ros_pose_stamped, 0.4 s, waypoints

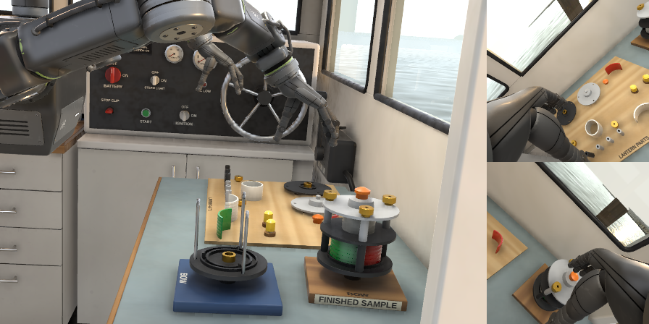R 565 -68 269, 0 0 -100, 100 0 0, 81, tips 13 -10 103, 18 89 104, 3 90 105, -11 90 102, -24 88 86. L 414 357 301, 0 0 -100, -100 0 0, 81, tips 13 10 103, 18 -89 104, 3 -90 105, -11 -90 102, -24 -88 86. Base. Camera 372 -1134 467, 8 97 -23, 100 -6 7
right_pose: {position: {x: 0.5646, y: -0.0680, z: 0.2687}, orientation: {x: -0.707, y: -0.707, z: 0.001, w: 0.001}}
right_gripper: {position: 0.0806}
right_thumb: {thumb_x: 0.0125, thumb_y: -0.0103, thumb_z: 0.1033}
right_index: {index_x: 0.0178, index_y: 0.0890, index_z: 0.1043}
right_middle: {middle_x: 0.0033, middle_y: 0.0896, middle_z: 0.1053}
right_ring: {ring_x: -0.0105, ring_y: 0.0899, ring_z: 0.1022}
right_little: {little_x: -0.0237, little_y: 0.0878, little_z: 0.0858}
left_pose: {position: {x: 0.4139, y: 0.3567, z: 0.3015}, orientation: {x: 0.707, y: -0.707, z: 0.000, w: 0.001}}
left_gripper: {position: 0.0806}
left_thumb: {thumb_x: 0.0126, thumb_y: 0.0104, thumb_z: 0.1033}
left_index: {index_x: 0.0177, index_y: -0.0891, index_z: 0.1042}
left_middle: {middle_x: 0.0034, middle_y: -0.0895, middle_z: 0.1052}
left_ring: {ring_x: -0.0105, ring_y: -0.0901, ring_z: 0.1021}
left_little: {little_x: -0.0237, little_y: -0.0879, little_z: 0.0857}
base: {forward: 0.0000, left: 0.0000, turn_left: 0.000}

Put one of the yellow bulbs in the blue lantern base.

right_pose: {position: {x: 0.5644, y: -0.0674, z: 0.2682}, orientation: {x: -0.707, y: -0.707, z: 0.001, w: 0.001}}
left_pose: {position: {x: 0.4137, y: 0.3574, z: 0.3011}, orientation: {x: 0.707, y: -0.707, z: 0.000, w: 0.001}}
base: {forward: -0.0214, left: 0.0204, turn_left: -0.162}
